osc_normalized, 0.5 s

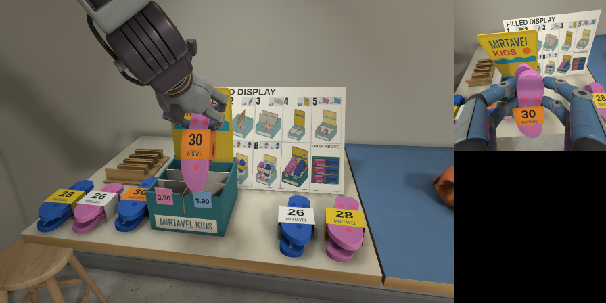R 789 -109 283, 54 56 -63, 69 -72 -4, 37, tips 19 -26 145, 18 27 145, -18 26 145, -18 -28 146. Base. Camera 514 -662 475, 47 78 -41, 85 -53 -4

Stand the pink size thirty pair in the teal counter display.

[-0.003, 0.563, -0.050, 0.378, -0.388, 0.012, 0.64, 0.000, 0.000, 0.000, 0.000, 0.000, 0.000, 0.000, 0.000, 0.000, 0.000, 0.000, 0.000, 0.000, 0.000, 0.000]
